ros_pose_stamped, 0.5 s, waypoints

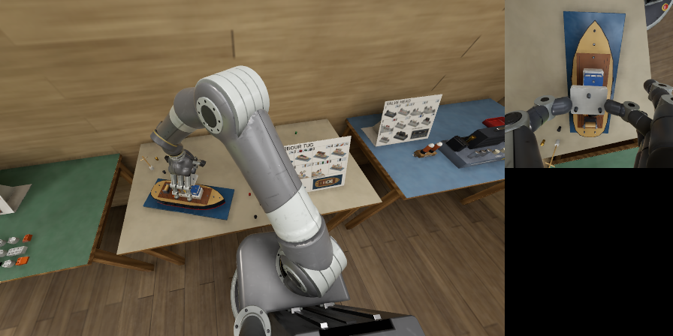R 477 384 214, 0 0 -100, -96 29 0, 46, tips 0 -37 159, 30 95 176, 0 33 160, -30 95 177. Base. Camera 10 149 926, 57 -7 -82, -12 -99 0
pose: {position: {x: 0.4775, y: 0.3845, z: 0.2142}, orientation: {x: -0.595, y: 0.804, z: -0.001, w: 0.001}}
gripper: {position: 0.0464}
thumb: {thumb_x: 0.0000, thumb_y: -0.0367, thumb_z: 0.1585}
index: {index_x: 0.0303, index_y: 0.0948, index_z: 0.1757}
middle: {middle_x: 0.0000, middle_y: 0.0331, middle_z: 0.1601}
ring: {ring_x: -0.0303, ring_y: 0.0945, ring_z: 0.1765}
base: {forward: 0.0000, left: 0.0000, turn_left: 0.000}

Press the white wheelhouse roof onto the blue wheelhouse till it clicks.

pose: {position: {x: 0.4663, y: 0.3877, z: 0.1652}, orientation: {x: -0.601, y: 0.799, z: 0.001, w: -0.003}}
gripper: {position: 0.0319}
thumb: {thumb_x: 0.0000, thumb_y: -0.0311, thumb_z: 0.1564}
middle: {middle_x: 0.0000, middle_y: 0.0237, middle_z: 0.1570}
ring: {ring_x: -0.0303, ring_y: 0.0944, ring_z: 0.1766}
